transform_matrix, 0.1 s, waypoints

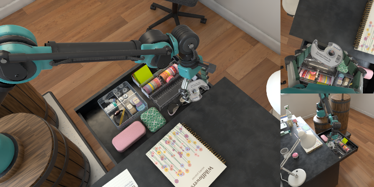R 533 732 185, 32 5 -95, 13 -99 -1, 101. Camera 792 329 1004, -42 24 -87, 62 78 -9
matrix: 0.939 0.130 0.319 0.533 0.120 -0.992 0.051 0.732 0.323 -0.009 -0.946 0.185; gripper: 0.101

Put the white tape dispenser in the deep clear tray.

matrix: 0.995 0.036 0.091 0.472 0.036 -0.999 0.003 0.704 0.091 0.000 -0.996 0.175; gripper: 0.096
